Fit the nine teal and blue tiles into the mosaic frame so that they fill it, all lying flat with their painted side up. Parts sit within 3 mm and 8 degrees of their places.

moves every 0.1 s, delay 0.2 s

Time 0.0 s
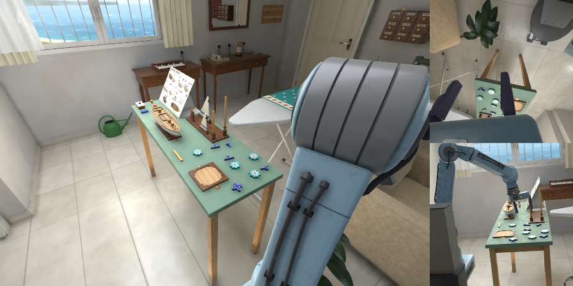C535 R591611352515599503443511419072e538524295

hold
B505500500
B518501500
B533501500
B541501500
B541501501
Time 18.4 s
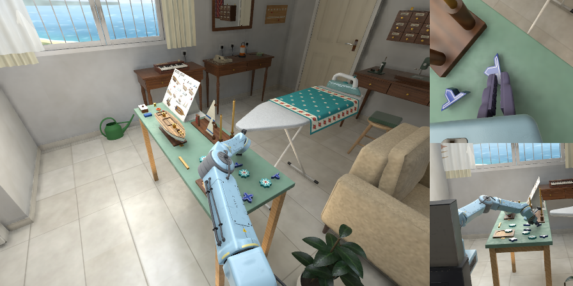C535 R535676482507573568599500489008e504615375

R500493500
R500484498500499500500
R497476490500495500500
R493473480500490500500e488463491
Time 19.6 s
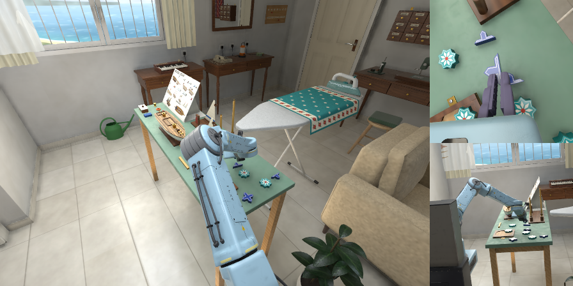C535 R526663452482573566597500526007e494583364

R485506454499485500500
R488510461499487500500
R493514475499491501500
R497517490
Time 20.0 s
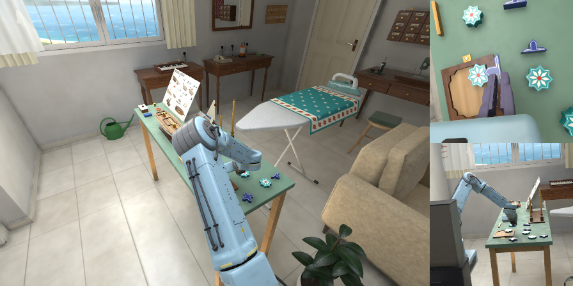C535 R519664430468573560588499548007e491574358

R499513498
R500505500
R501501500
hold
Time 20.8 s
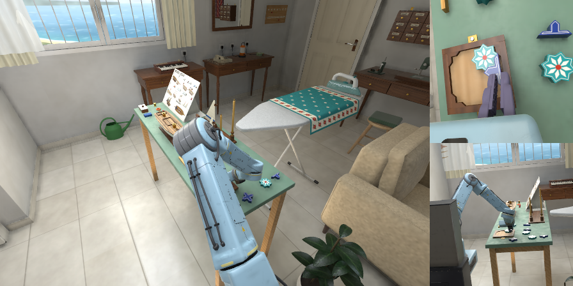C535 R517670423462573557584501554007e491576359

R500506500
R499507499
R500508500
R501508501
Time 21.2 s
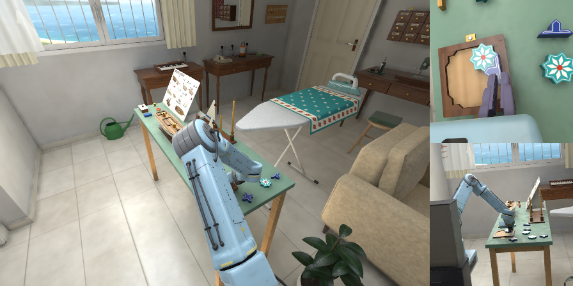C535 R517672423463573558584499555007e490578360

R501506501
hold
hold
R502501501
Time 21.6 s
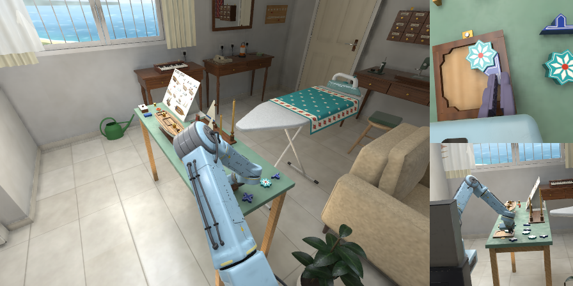C535 R517675423463573558584499555007e491580361

R502501501500501500506
hold
hold
hold
R500498500
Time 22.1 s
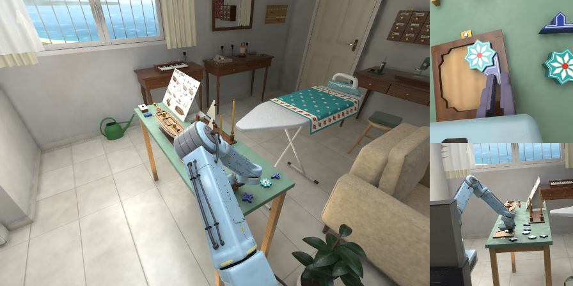C535 R518675424464573558584499554013e491580361

R500494500
R501489502
R507484510500502500500
R513481521499505500510
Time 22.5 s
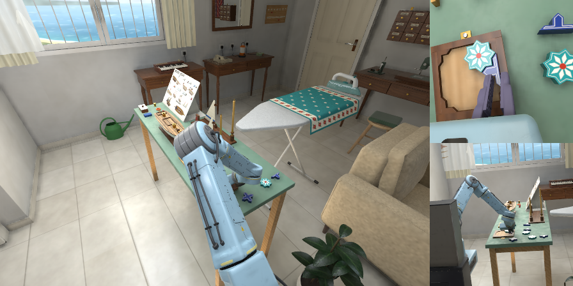C535 R518674424464573558584499554013e491579361

R521485533499507500500
R526493541499509500500e514514513
R528501544499509500500
R524505540499508500500
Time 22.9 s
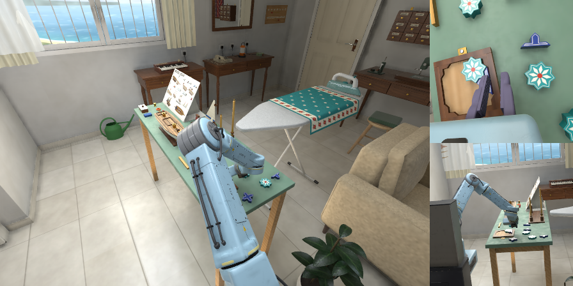C535 R523667433467573560587499548023e494577361

R517510527499506500500
R510512515500504500500
R504508506
hold
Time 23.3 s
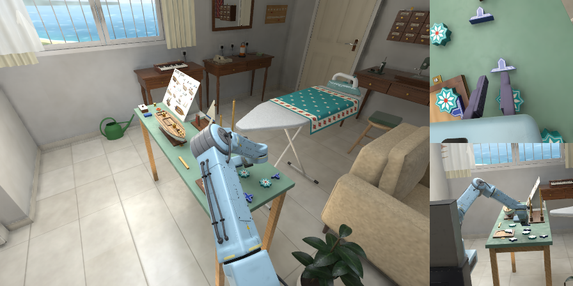C535 R533669449475574562593500538023e501586368

hold
hold
R495505511
R491510521
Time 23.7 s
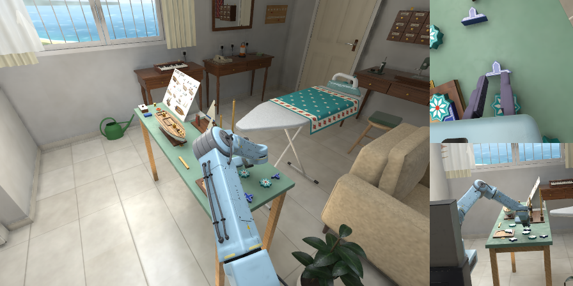C535 R534671450476574563593500536023e502589369

R493512516
R498509505
R501507500
R501507500
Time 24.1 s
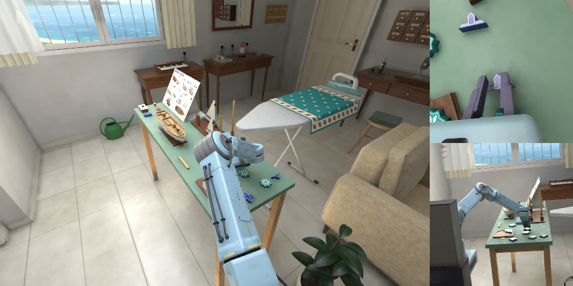C535 R532675456476574562593500536023e502594371

R500504500
hold
R500500500
R500500500499500500490
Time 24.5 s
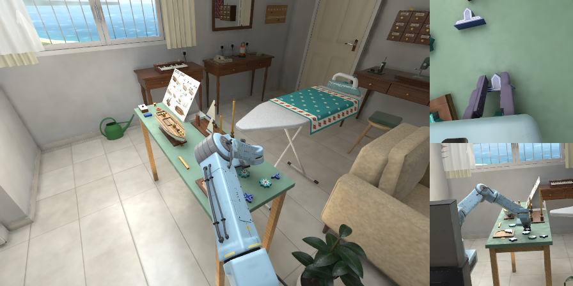C535 R532677457476574563593500536023e502595371

hold
hold
hold
R500499500
R500492500501500500496
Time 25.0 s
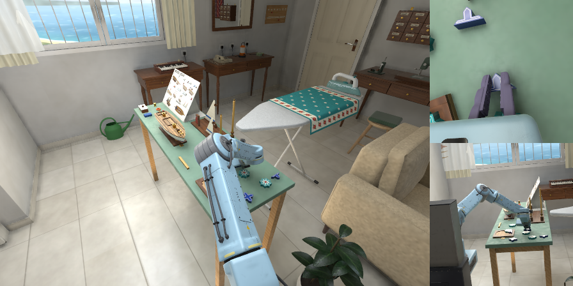C535 R532677457476575562593500536016e502596371

R500484498
R495476490500498500500
R490472480499496500500
R484476466500495500500
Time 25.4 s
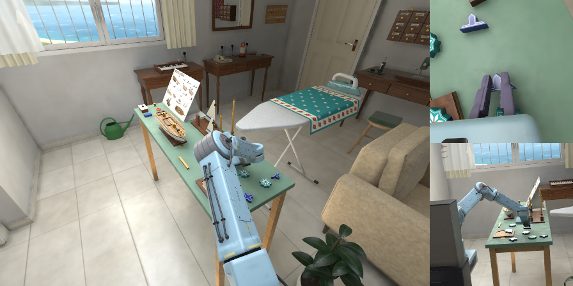C535 R532672456475574562593500537016e502593370

R479486456500495500500e478471479
R476493452500494500500e476475478
R476497452500494500500
R477500452499494500500
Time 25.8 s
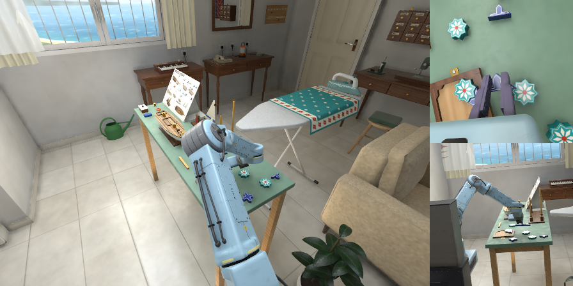C535 R524664440471574561590500543016e496580363

R477502452499494500500
R479506455500494500500
R482511463500495500500
R489516478
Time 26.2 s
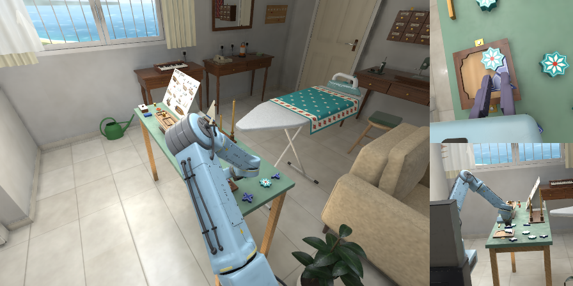C535 R514663419466574558586500551016e488570354

R496517492
R500512499
R500504500
R500500500500499500500
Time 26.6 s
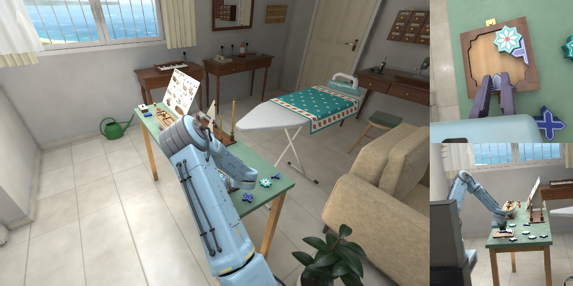C535 R511670410464574556584500554016e484571352

hold
R500501500
R499506500
R499510500
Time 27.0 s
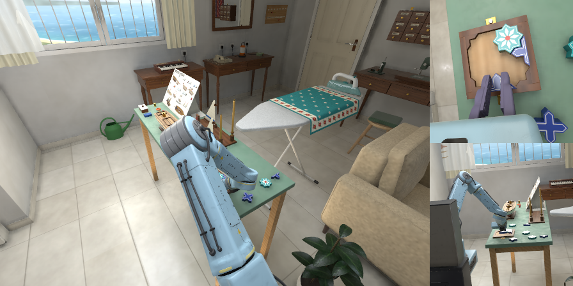C535 R511670411463574556584500555016e485572353

R499510500
R500507500
R501505499500499500500
R501504499
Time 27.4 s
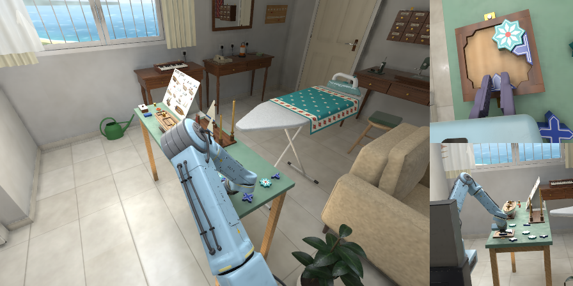C535 R510674411463574556584500555016e484574355

hold
R500501499500500500500
hold
hold
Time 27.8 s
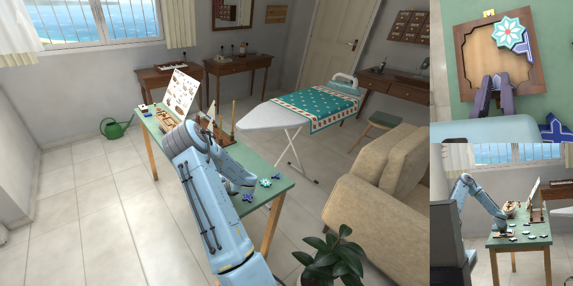C535 R510675410463574556583500555016e485576356

R500500499500500500510
R500500499500500500505
hold
R500500500
R500498501
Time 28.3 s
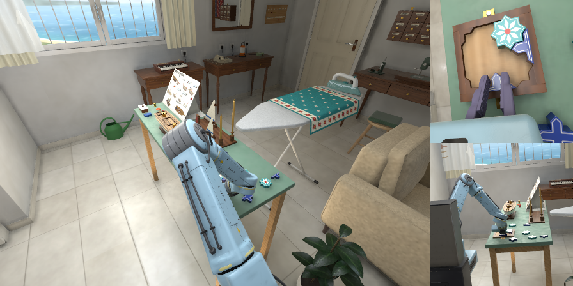C535 R510675410463574556584500555021e485576356

R501493501
R501486507e498493495
R501480517500502500500
R502481531500504500503
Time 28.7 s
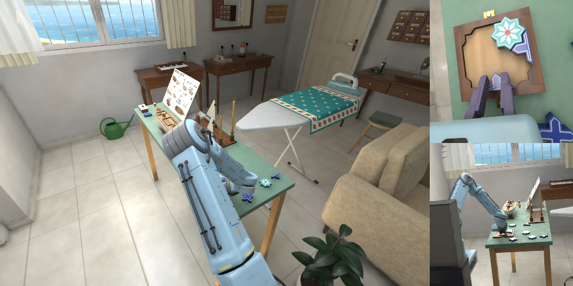C535 R511674410463574556583500555021e485575355

R504487544500505500503
R504494552500506500500
R504498554501506500500
R504499553501506500500
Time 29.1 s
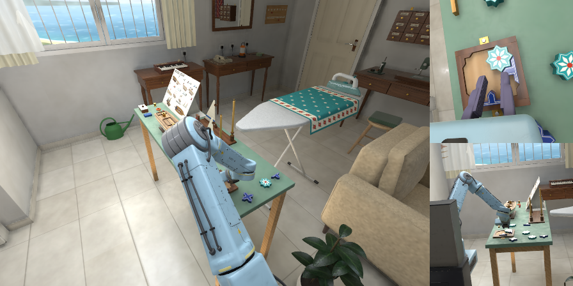C535 R511667423465574558586500551024e486573355

R504500553500505500500
R504501553500505500500
R504502553501506500500
R503503552501506500500e514535519
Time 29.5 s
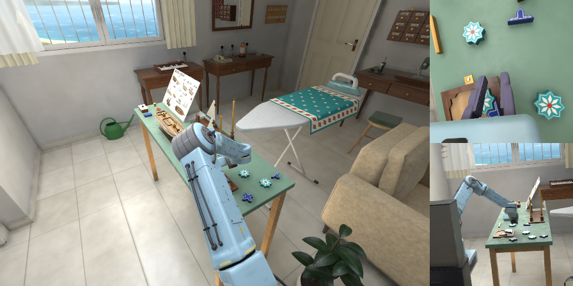C535 R513666447471574561590500543024e490582362

R503505550501505500500e517538519
R503509540500504500500e517536516
R502513524500503501500
R501512511
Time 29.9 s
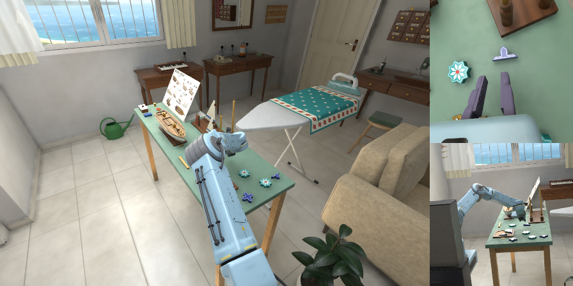C535 R514667470476573563593500536024e497597370

hold
hold
hold
hold
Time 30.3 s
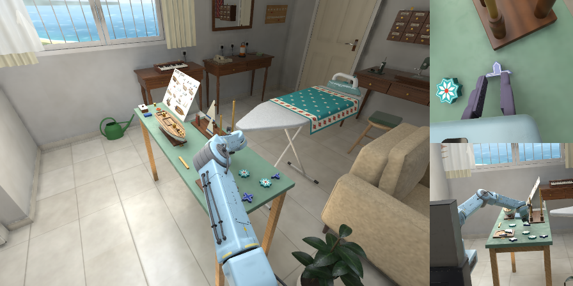C535 R515671477477573564594501533024e501605373

R497505511501501499500
R494509521
R496511516
R499509505
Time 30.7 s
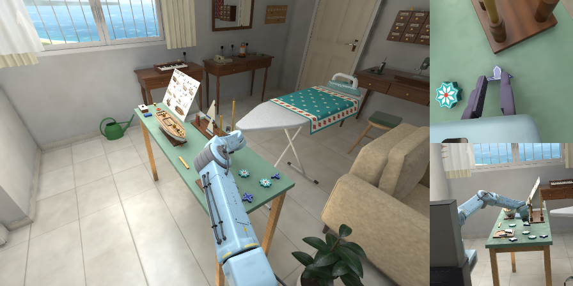C535 R514672480478573565595499532024e501607374

R499507500
R500508500
hold
R500501500
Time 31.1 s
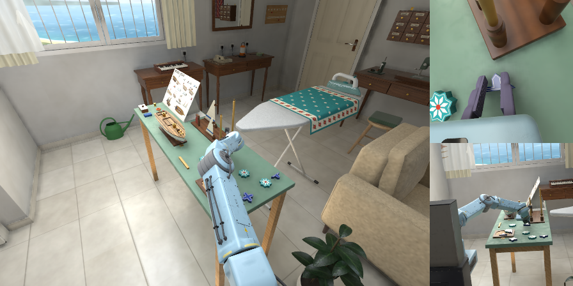C535 R513676483478573565595499532024e504613375

hold
R500500500500500500489
hold
hold
hold
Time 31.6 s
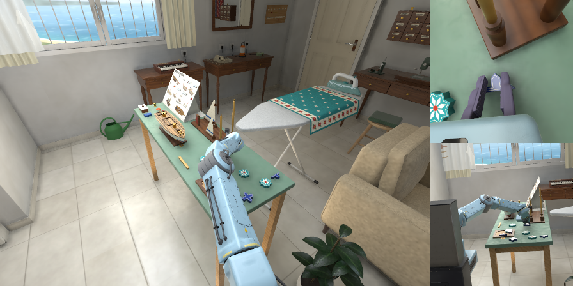C535 R513676483478573565595499532023e504614375

R500496500
R500488500500500500496
R499481497500504500500
R498478490500510500500
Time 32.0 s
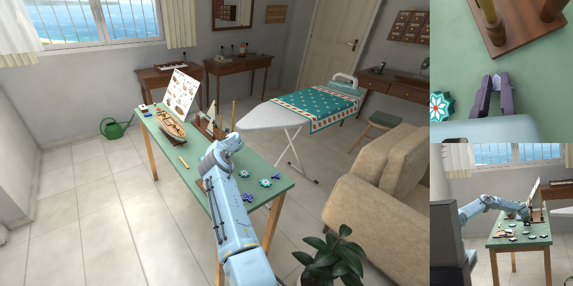C535 R513676483478573565595499532016e504614375

R495478482500514500500
R494483474500517500500
R493489468500518499500
R492493466499518499500
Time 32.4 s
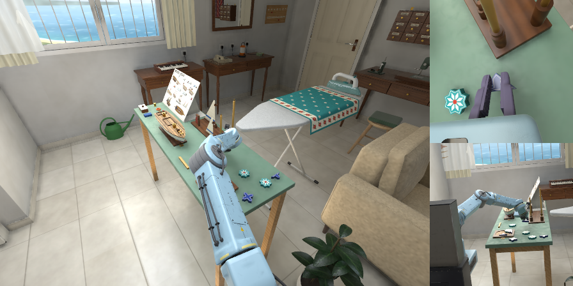C535 R512667479486573567598500520016e496604371

R491495464499518500500
R492496464500519499500
R492498464500519499500
R492498464500518500500
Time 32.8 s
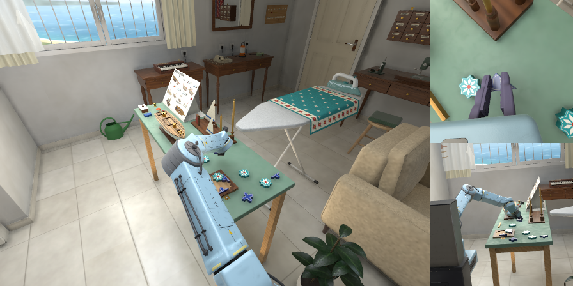C535 R509663464504573568600500494016e478595361

R492499464500518500500
R491500464500518499500e464508471
R491501464500518499500e462517470
R491500464500519499500
